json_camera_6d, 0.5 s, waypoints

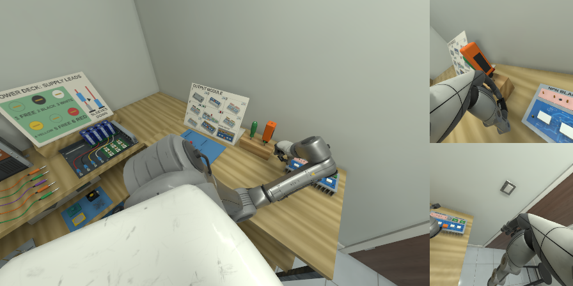R 472 106 254, 0 71 70, 89 -32 32, 104, tips 9 -10 133, 25 112 135, 7 113 135, -11 113 131. L 341 76 727, 10 65 75, 38 67 -64, 17, tips 16 -28 122, 18 -74 123, 7 -49 68, -11 -47 61. Base. Head 63 45. Camera 661, 0 -71 -70
{"right": {"position": [0.472, 0.106, 0.254], "rotation": [-0.456, -0.624, 0.635, 0.890, -0.322, 0.323], "gripper": 0.104, "thumb": [0.009, -0.010, 0.133], "index": [0.025, 0.112, 0.135], "middle": [0.007, 0.113, 0.135], "ring": [-0.011, 0.113, 0.131]}, "left": {"position": [0.341, 0.076, 0.727], "rotation": [0.921, -0.347, 0.179, 0.377, 0.672, -0.638], "gripper": 0.017, "thumb": [0.016, -0.028, 0.122], "index": [0.018, -0.074, 0.123], "middle": [0.007, -0.049, 0.068], "ring": [-0.011, -0.047, 0.061]}, "base": [0.000, 0.000, 0.000], "head": [1.097, 0.779]}

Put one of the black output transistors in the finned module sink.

{"right": {"position": [0.472, 0.106, 0.254], "rotation": [-0.456, -0.624, 0.634, 0.890, -0.323, 0.323], "gripper": 0.104, "thumb": [0.009, -0.010, 0.133], "index": [0.025, 0.112, 0.135], "middle": [0.007, 0.113, 0.135], "ring": [-0.011, 0.113, 0.131]}, "left": {"position": [0.414, 0.062, 0.743], "rotation": [0.724, -0.578, 0.376, 0.684, 0.533, -0.498], "gripper": 0.002, "thumb": [0.017, -0.038, 0.119], "index": [0.020, -0.064, 0.119], "middle": [0.007, -0.049, 0.068], "ring": [-0.011, -0.047, 0.061]}, "base": [0.000, 0.000, 0.000], "head": [1.096, 0.779]}
